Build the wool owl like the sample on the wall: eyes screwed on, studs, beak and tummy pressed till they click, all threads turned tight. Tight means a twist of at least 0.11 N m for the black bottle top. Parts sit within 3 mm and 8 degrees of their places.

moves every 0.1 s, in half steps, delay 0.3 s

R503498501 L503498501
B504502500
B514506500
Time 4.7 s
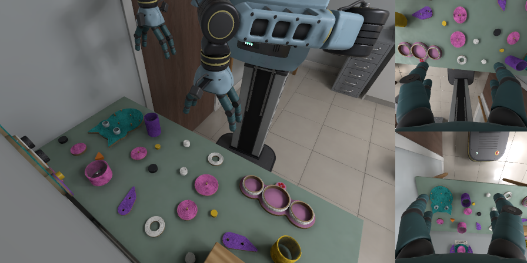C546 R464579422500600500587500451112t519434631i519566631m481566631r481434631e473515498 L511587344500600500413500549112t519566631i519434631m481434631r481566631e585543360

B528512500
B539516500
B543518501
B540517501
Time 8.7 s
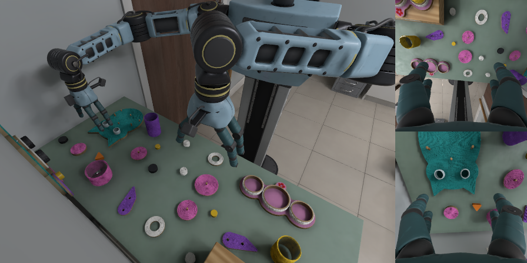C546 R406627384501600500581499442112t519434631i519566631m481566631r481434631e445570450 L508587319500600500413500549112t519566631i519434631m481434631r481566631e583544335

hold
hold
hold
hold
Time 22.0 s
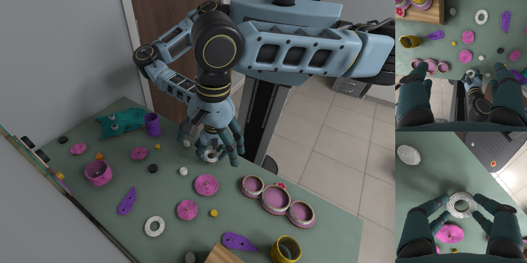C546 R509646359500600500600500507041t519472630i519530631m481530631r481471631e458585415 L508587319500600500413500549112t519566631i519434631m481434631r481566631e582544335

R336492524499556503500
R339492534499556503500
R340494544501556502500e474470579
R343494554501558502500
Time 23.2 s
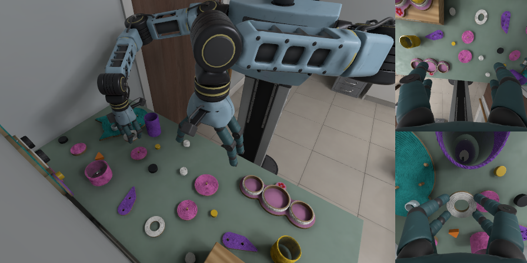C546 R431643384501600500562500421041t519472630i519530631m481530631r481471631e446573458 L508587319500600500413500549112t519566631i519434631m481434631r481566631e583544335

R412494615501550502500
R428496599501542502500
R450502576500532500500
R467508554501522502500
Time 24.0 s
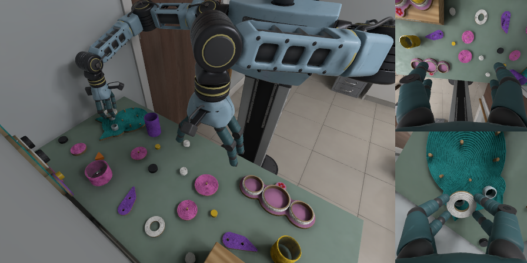C546 R405643414500600500519500402041t519472630i519530631m481530631r481471631e449567474 L508587319500600500413500549112t519566631i519434631m481434631r481566631e583544335

hold
hold
hold
hold
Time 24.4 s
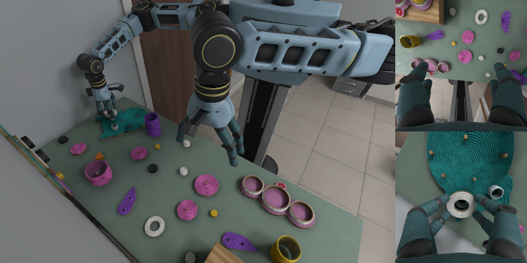C546 R405645415500600500519500402041t519472630i519530631m481530631r481471631e449567474 L508587319500600500413500549112t519566631i519434631m481434631r481566631e583544335

hold
hold
R504496500
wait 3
R502502499
R502506499
R502510499
R502510499
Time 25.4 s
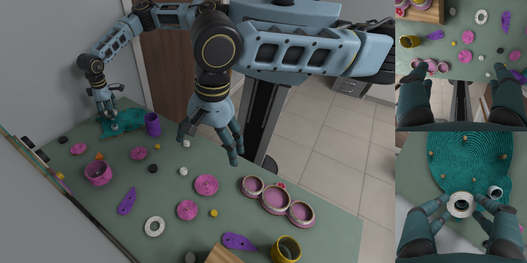C546 R405645415500600500519500402041t519472630i519530631m481530631r481471631e449567474 L508587319500600500413500549112t519566631i519434631m481434631r481566631e583544335

R502510499
R503510501
R503512501
R504514503
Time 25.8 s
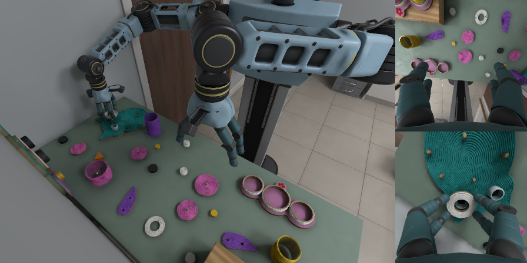C546 R405646414500600500519500402041t519472630i519530631m481530631r481471631e449568473 L508587319500600500413500549112t519566631i519434631m481434631r481566631e583544335

R503516501
R503516501
hold
R503504501
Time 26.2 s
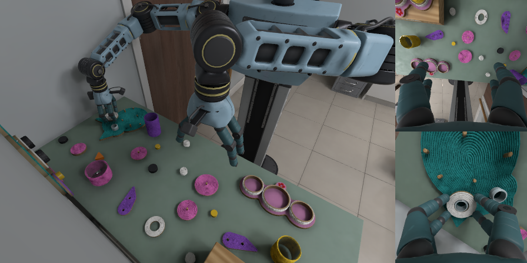C546 R405649414500600500519500402041t519472630i519530631m481530631r481471631e449568473 L508587319500600500413500549112t519566631i519434631m481434631r481566631e583544335

R503500501
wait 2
R503498501t500501500i500497499m500497499r500504499
R503496501t500499500i500501500m500499500r500499500
Rt500498500i500502500m500502500r500498500
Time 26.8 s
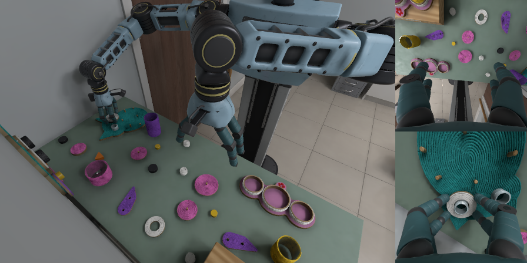C546 R405651414500600500519500402043t519472630i519531631m481530631r481471631e449569472 L508587319500600500413500549112t519566631i519434631m481434631r481566631e583544335

R503494501t500496500i500504500m500504500r500496500
R503482501t500496500i500504500m500504500r500496500
R500468504i500503500r500496500
R489452517t500498500
R477444533t500498501
R473448539
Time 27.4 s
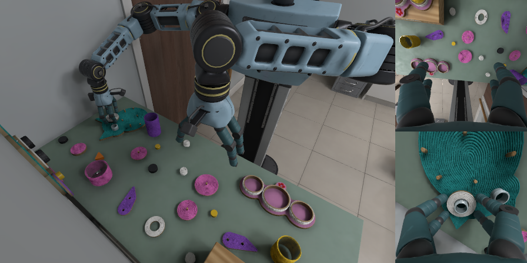C546 R405649414500600500519500402050t519468630i519534631m481534631r481468631e449569472 L508587319500600500413500549112t519566631i519434631m481434631r481566631e583544335

R476460536
R486478521
R494488510500502500500
hold
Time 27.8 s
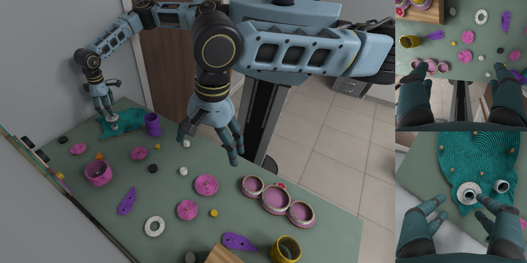C546 R401641420500600500519500402053t519466631i519535631m481534631r481466631e450566476 L508587319500600500413500549112t519566631i519434631m481434631r481566631e583544335

hold
hold
B501499501
B506495510
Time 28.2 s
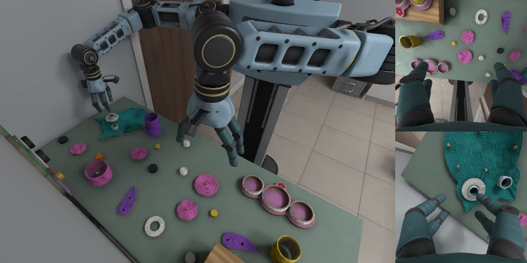C546 R400639421500600500518500402053t519466631i519535631m481534631r481466631e450565476 L508587319500600500413500549112t519566631i519434631m481434631r481566631e583544335

B515487527
B525479546
B532473558
R496504497 B535471562
B533472558
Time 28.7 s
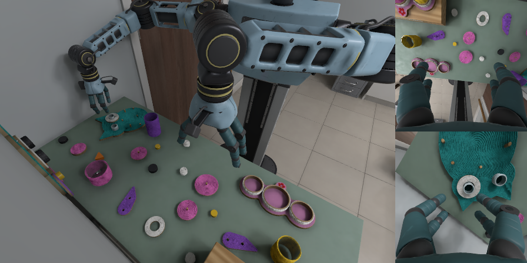C546 R398639415499600500521500402053t519466631i519535631m481534631r481466631e445565471 L510586317500600500411500546112t519566631i519434631m481434631r481566631e582544334

B526478547
B516486529
hold
hold
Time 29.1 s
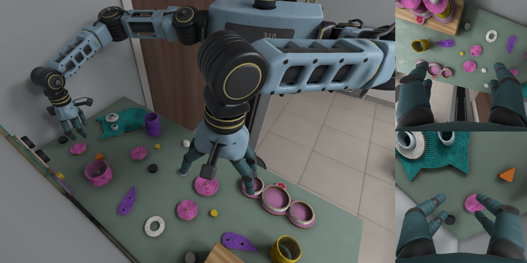C546 R385640374500600501539500408053t519466631i519535631m481534631r481466631e422565437 L513588298501600500404500529112t519566631i519434631m481434631r481566631e584544329

hold
hold
hold
hold
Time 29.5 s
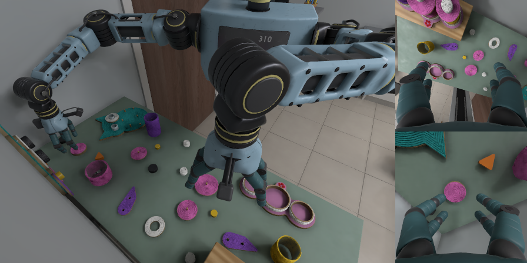C546 R385639367500600500542500409053t519466631i519535631m481534631r481466631e420565434 L516587296500600500403500526112t519566631i519434631m481434631r481566631e584543329

hold
hold
hold
hold
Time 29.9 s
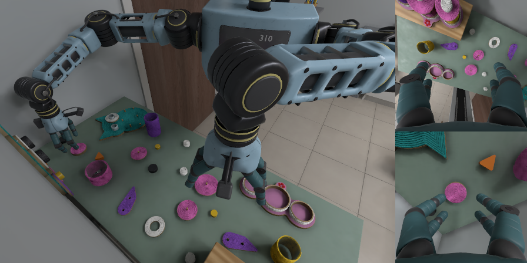C546 R385640367500600500542500409053t519466631i519535631m481534631r481466631e420565433 L515587295500600500403500526112t519566631i519434631m481434631r481566631e583544329

hold
R493500508500508500500t500510500i500491500m500491500r500510500
R482500517500516500500t500512500i500488500m500488500r500512500
R465502532500530500500t500508500i500492500m500492500r500508500
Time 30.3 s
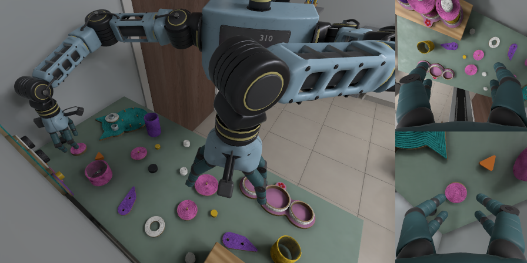C546 R385639367500600500542500409053t519466631i519535631m481534631r481466631e420565433 L515587295500600500403500526112t519566631i519434631m481434631r481566631e584544329

R448506543500544500500t500504499i500493499m500493499r500507499
R430510555500558500500t500502500i500496500m500496500r500503500
R418512564501566502500t500504499i500496499m500496499r500505499
R420514563499564503500t500501500i500498500m500499500r500501500
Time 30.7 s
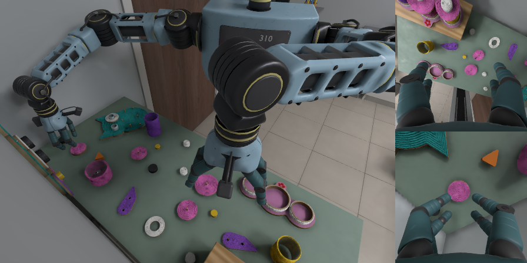C546 R382640369500600500535500406034t519475631i519526631m481526631r481475631e420565433 L515587295500600500403500526112t519566631i519434631m481434631r481566631e584544329

R433514554499556503500t500503499i500496499m500496499r500505499
R456520537499538503500t500500501i500500501m500500501r500499501
R479522520
hold
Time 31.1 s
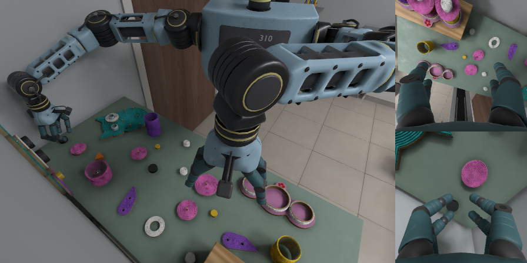C546 R368642380500600500497500400027t519478631i519522630m481522630r481479631e420566433 L515587295500600500403500526112t519566631i519434631m481434631r481566631e584544329

R502508504t500499500r500499500
hold
hold
R501498502500500500500
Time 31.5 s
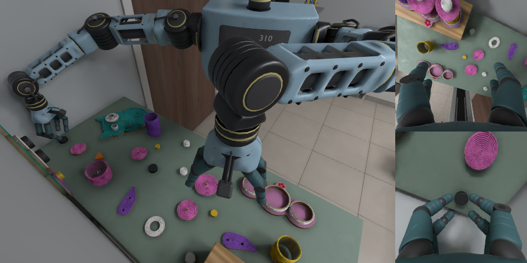C546 R364646383500600500484500401027t519478632i519522631m481522631r481478631e420567431 L515587295500600500403500526112t519566631i519434631m481434631r481566631e584544329

hold
hold
hold
R504512500
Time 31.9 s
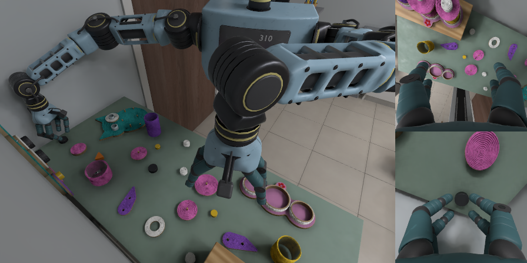C546 R364646383500600500484500401028t519478631i519522631m481522631r481478631e420567431 L515587295500600500403500526112t519566631i519434631m481434631r481566631e584544329

R504524498
R504534498
R502532499
R503526501
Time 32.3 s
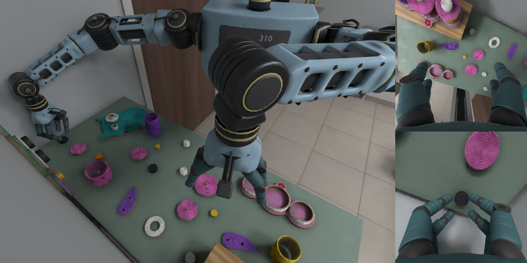C546 R364647383500600500484500401028t519478631i519522631m481522631r481478631e420568430 L515587295500600500403500526112t519566631i519434631m481434631r481566631e584544329

R502518504t500506500i500494500m500495500r500505500
R504510503
Ri500494500m500494500r500505500
Rt500506500i500494500m500494500r500505500
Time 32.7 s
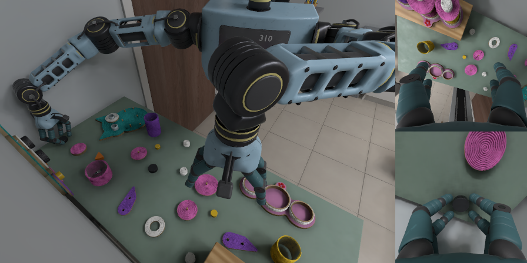C546 R364652383500600500484500401028t519478631i519522631m481522631r481478631e420570429 L515587295500600500403500526112t519566631i519434631m481434631r481566631e584544329

Rt500506500i500494500m500495500r500505500
Rt500506500i500494500m500494500r500505500
Rt500500499i500494500m500500499r500505500
Rt500504498i500494498m500494498r500505498
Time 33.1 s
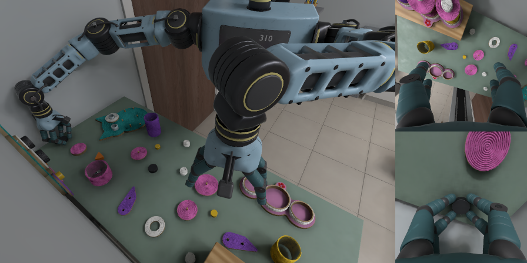C546 R364653383500600500484500401014t519485631i519516631m481516631r481484631e420570428 L516587295500600500403500526112t519566631i519434631m481434631r481566631e584544329

R501498502t500506497i500491496m500491496r500507496
R502486504t500506498i500492496r500507497
R510470502
R538454495500492500500m500493498
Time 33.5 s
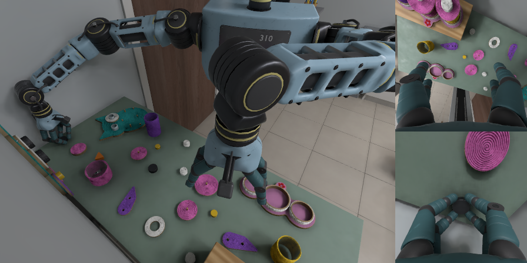C546 R364653383500600500484500401010t519487631i519513632m481515631r481487631e420571428 L515587295500600500403500526112t519566631i519434631m481434631r481566631e584544329

R574450490500484500500
R616458484500474500500m500494498
R645472475500468500500
R663482465501464497500
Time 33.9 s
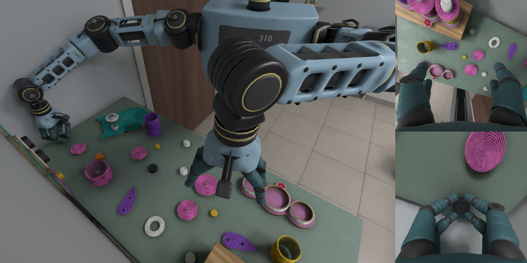C546 R366649382500600500486500401008t519488631i519512631m481513631r481487631e420566433 L515587295500600500403500526112t519566631i519434631m481434631r481566631e584544329

R668488458501460497500
R668492449501452497500
R667492443499442498500
R662492434499436498500
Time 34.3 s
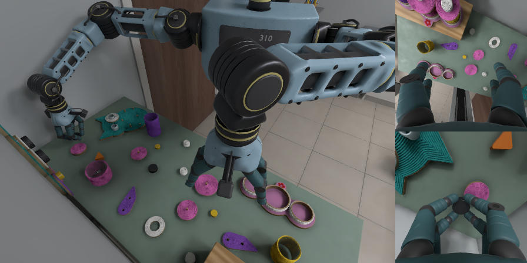C546 R389644378499600500504500400008t519488631i519512631m481513631r481487631e422560442 L516587296500600500403500526112t519566631i519434631m481434631r481566631e583544329

R657492425501434497500
R653492416501434497500
R648492408501436497500
R642492401499442498500e495562389
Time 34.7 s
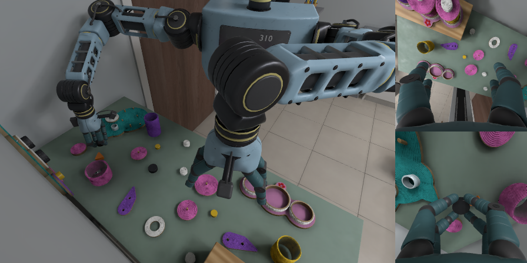C546 R413643370499600500531501405008t519488631i519512631m481513631r481487631e421560441 L515587295500600500403500526112t519566631i519434631m481434631r481566631e583544329

R637490395499446498500
R630490387497454499500
R623490382500462500500
R617492374500472500500
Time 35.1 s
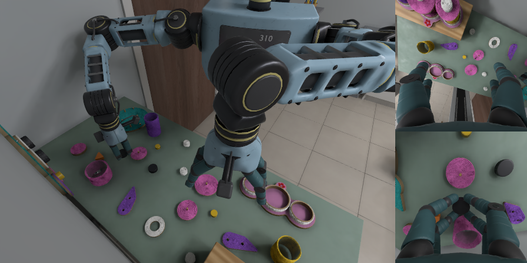C546 R438642355500600501563501423008t519488631i519512631m481513631r481487631e419570427 L515587295500600500403500526112t519566631i519434631m481434631r481566631e583544329

R612492370499480498500
R605492365497490499500
R596492365497498499500
R581492375
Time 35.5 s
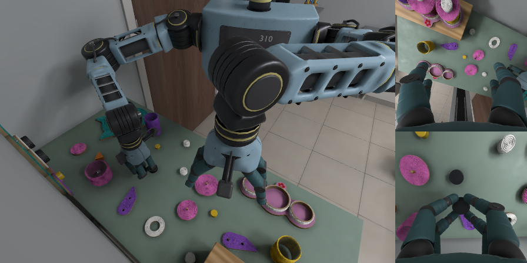C546 R458641335500600501580501440008t519488631i519512631m481513631r481487631e424579402 L515587295500600500403500526112t519566631i519434631m481434631r481566631e583544329

R567492392
R547494418496500500500
R531496443496498500500
R515498469
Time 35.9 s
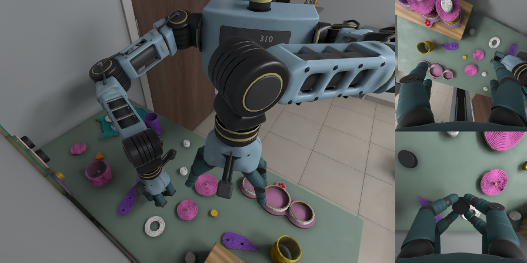C546 R474640312500600502583501444008t519488631i519512631m481513631r481487631e438583379 L515587295500600500403500526112t519566631i519434631m481434631r481566631e583544329

R507500487498498501500
hold
hold
hold
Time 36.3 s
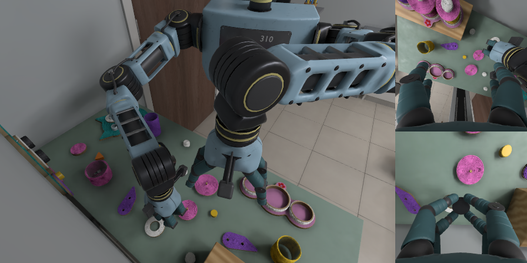C546 R481639301500600501583500444008t519488631i519512631m481513631r481487631e448583370 L516587295500600500403500526112t519566631i519434631m481434631r481566631e583544329

hold
Ri500494498m500493497r500507497
R499498503
hold
R499500503
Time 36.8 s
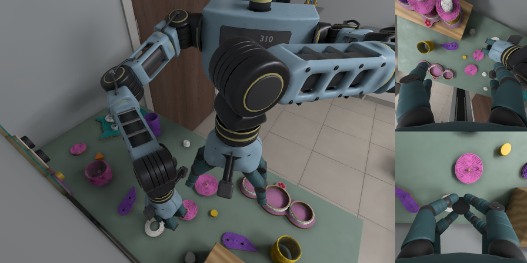C546 R481639300500600500583500445008t519488631i519512631m481513631r481487631e449583370 L516587295500600500403500526112t519566631i519434631m481434631r481566631e583544329

hold
hold
R501498502 L509506513
L518514525
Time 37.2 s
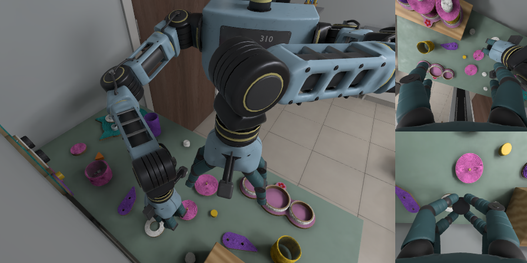C546 R481639300500600500583500445008t519488631i519513631m481513631r481487631e449583370 L515587295500600500403500526112t519566631i519434631m481434631r481566631e583544329

L531526540
L538534550
L536534551
L529526541
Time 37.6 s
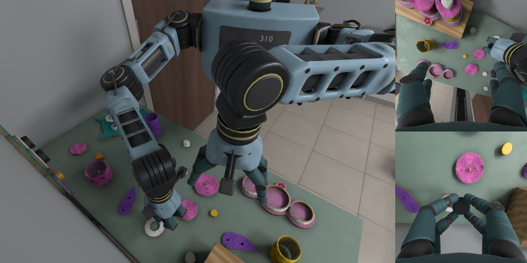C546 R481639300500600500583500445008t519488631i519513631m481513631r481487631e449583370 L517589298500600500403500526112t519566631i519434631m481434631r481566631e588544328

L519514526
L509506513
hold
hold
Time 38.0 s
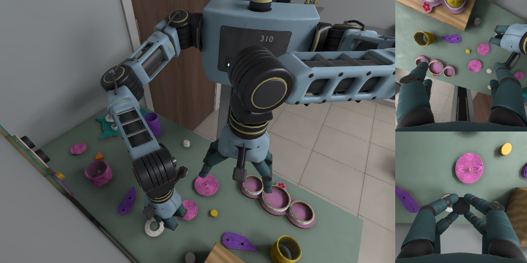C546 R481639300500600500583500445008t519488631i519513631m481513631r481487631e449583370 L522594305500600500403500526112t519566631i519434631m481434631r481566631e595545326

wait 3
L502498504
hold
hold
L502498504
hold
hold
B500501496
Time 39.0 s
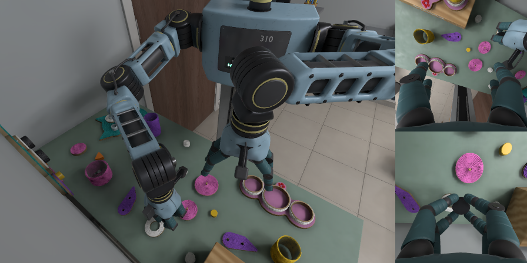C546 R481639300500600500583500445008t519488631i519513631m481513631r481487631e449583370 L523594306500600500403500526112t519566631i519434631m481434631r481566631e596546326

B500504486
B500508471
B500512456
B500515443
B500517434
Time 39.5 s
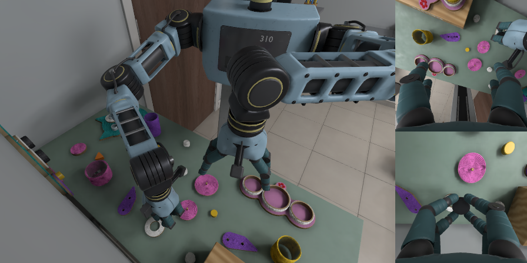C546 R478639302500600500581500442008t519488631i519513631m481513631r481487631e448583373 L520594307500600500404500529112t519566631i519434631m481434631r481566631e594546324

B500519428
B500520425
Ri501494498m501493498r501506498 B500520426
B500518431
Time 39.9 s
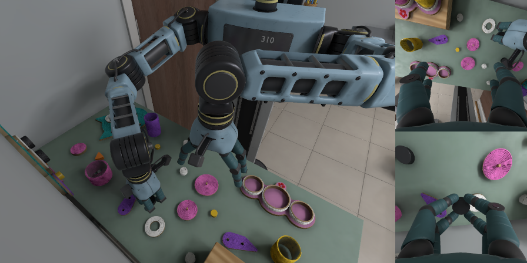C546 R463639316500600500569500428008t519488631i519513631m481513631r481487631e447583390 L505594312500600500411500546112t519566631i519434631m481434631r481566631e582546316

B500516439
B500513450
B500510464
B500505479
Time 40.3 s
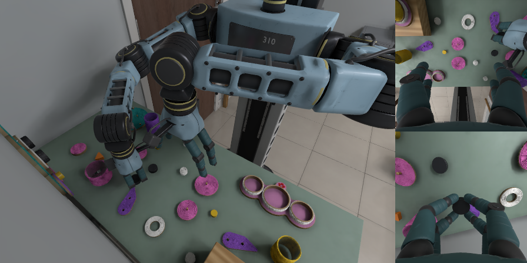C546 R451639333500600500553500415008t519488631i519513631m481513631r481487631e450583409 L491594321500600500422500563112t519566631i519434631m481434631r481566631e567546309

B500501490
B500498487
B500495474
B500493457
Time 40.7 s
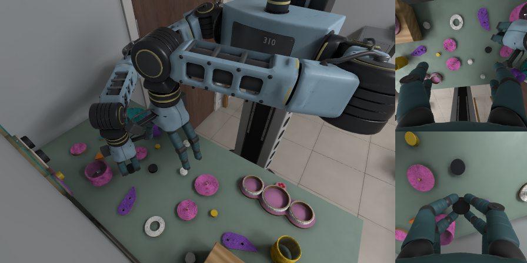C546 R447639340500600500547500412008t519488631i519513631m481513631r481487631e451583416 L486594325500600500427500569112t519566631i519434631m481434631r481566631e560546308

B501491444
B501489434
B501488428
B500487425
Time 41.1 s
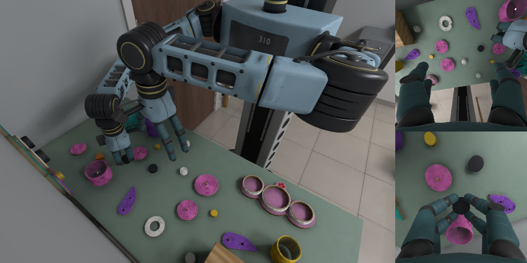C546 R439639351500600501539501408008t519488631i519513631m481513631r481487631e450583425 L477594333500600500434500575112t519566631i519434631m481434631r481566631e552546309

B500488426
B501488431
B501490439
Ri501494498m501493497r501506498 B501491450
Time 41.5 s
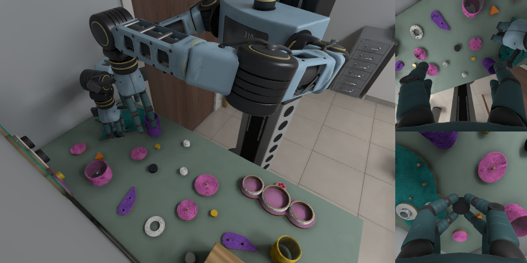C546 R424640383500600500519500402008t519488631i519513631m481513631r481487631e451583451 L458594357500600500450500587112t519566631i519434631m481434631r481566631e527546317

B500494463
B500497479
Ri500493497
hold
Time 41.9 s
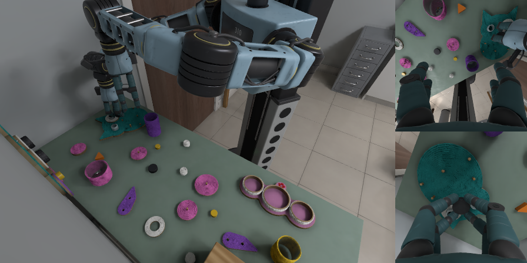C546 R417640410500600500503500400008t519488631i519513631m481513631r481487631e456583474 L446594379500600500466500594112t519566631i519434631m481434631r481566631e507546329

hold
hold
hold
hold
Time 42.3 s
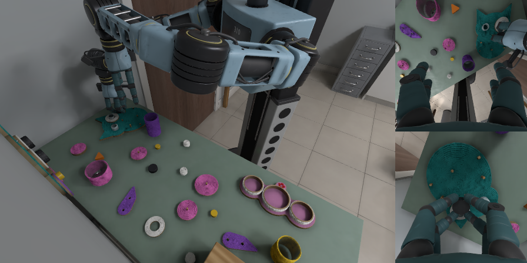C546 R417639413500600500500500400008t519488631i519512631m481513631r481487631e457583479 L445594381500600500468500595112t519566631i519434631m481434631r481566631e503546332

hold
hold
R500498500500472500500
R498500501500442500500
R494500501500408500500
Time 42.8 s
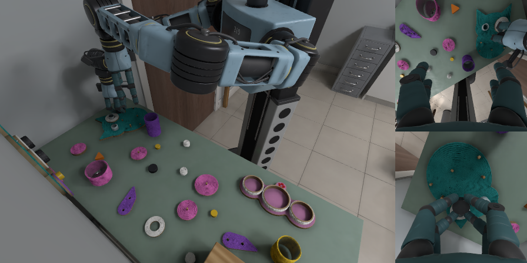C546 R417639413500600500500500400008t519488631i519512631m481513631r481487631e457583479 L445594382500600500468500595112t519566631i519434631m481434631r481566631e503546332

R492500502500386500500
R490500503500372500500
R492500502500366500500
R492500502500366500500
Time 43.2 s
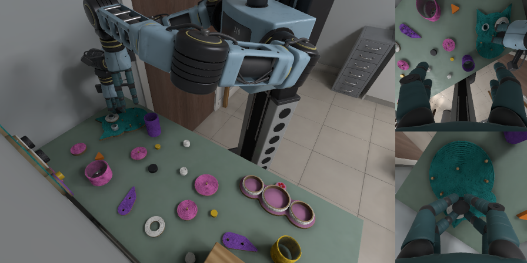C546 R416640413500600500534500406008t519488631i519512631m481513631r481487631e457581478 L445594382500600500468500595112t519566631i519434631m481434631r481566631e503546332

R491500500500366500500
R490500503500364500500
R492500502500364500500
R490500503500364500500
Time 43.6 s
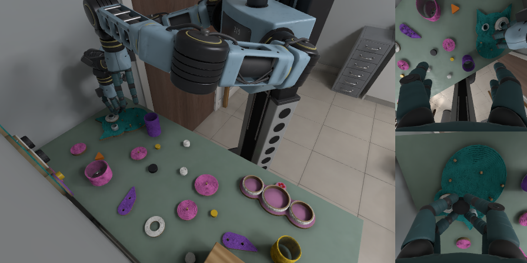C546 R414640414500600500590500456008t519488631i519512631m481513631r481487631e456580478 L445594382500600500468500595112t519566631i519434631m481434631r481566631e503546332

R491500500501364502500 L503500501500498500500t500495500i500505500m500505500r500495500
R491500500500364500500 L497506504500490500500
R491500500500364500500 L493514508500480500500t500495500i500505500m500505500r500495500
R492500502500364500500 L486528516500464500500t500495500i500505500m500505500r500495500
